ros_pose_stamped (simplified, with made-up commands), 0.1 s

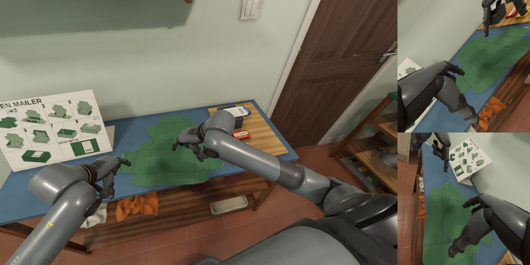R 493 -128 929, 4 2 -100, 77 63 5, 71, tips 17 -13 122, 29 105 124, 6 43 75, -13 40 67. L 480 129 924, 4 -2 -100, -88 47 -5, 71, tips 17 13 122, 29 -105 124, 6 -44 75, -13 -40 67. Base. Camera 124 -28 1448, 63 -25 -73, -37 -93 0
right_pose: {position: {x: 0.4926, y: -0.1280, z: 0.9285}, orientation: {x: 0.427, y: 0.904, z: 0.020, w: 0.014}}
right_gripper: {position: 0.0706}
right_thumb: {thumb_x: 0.0168, thumb_y: -0.0129, thumb_z: 0.1219}
right_index: {index_x: 0.0290, index_y: 0.1049, index_z: 0.1235}
right_middle: {middle_x: 0.0056, middle_y: 0.0435, middle_z: 0.0749}
right_ring: {ring_x: -0.0131, ring_y: 0.0401, ring_z: 0.0671}
left_pose: {position: {x: 0.4799, y: 0.1286, z: 0.9239}, orientation: {x: -0.514, y: 0.858, z: -0.018, w: 0.015}}
left_gripper: {position: 0.0708}
left_thumb: {thumb_x: 0.0169, thumb_y: 0.0129, thumb_z: 0.1219}
left_index: {index_x: 0.0290, index_y: -0.1049, index_z: 0.1235}
left_middle: {middle_x: 0.0056, middle_y: -0.0438, middle_z: 0.0751}
left_ring: {ring_x: -0.0131, ring_y: -0.0404, ring_z: 0.0668}
base: {forward: 0.0000, left: 0.0000, turn_left: 0.000}

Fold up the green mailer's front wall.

right_pose: {position: {x: 0.4922, y: -0.1296, z: 0.9283}, orientation: {x: 0.427, y: 0.904, z: 0.021, w: 0.014}}
right_gripper: {position: 0.0708}
right_thumb: {thumb_x: 0.0168, thumb_y: -0.0127, thumb_z: 0.1219}
right_index: {index_x: 0.0291, index_y: 0.1050, index_z: 0.1235}
right_middle: {middle_x: 0.0056, middle_y: 0.0435, middle_z: 0.0748}
right_ring: {ring_x: -0.0131, ring_y: 0.0401, ring_z: 0.0670}
left_pose: {position: {x: 0.4802, y: 0.1272, z: 0.9240}, orientation: {x: -0.514, y: 0.858, z: -0.017, w: 0.016}}
left_thumb: {thumb_x: 0.0168, thumb_y: 0.0126, thumb_z: 0.1220}
left_index: {index_x: 0.0291, index_y: -0.1050, index_z: 0.1235}
left_middle: {middle_x: 0.0056, middle_y: -0.0434, middle_z: 0.0747}
left_ring: {ring_x: -0.0129, ring_y: -0.0404, ring_z: 0.0667}
base: {forward: 0.0000, left: 0.0000, turn_left: -0.065}
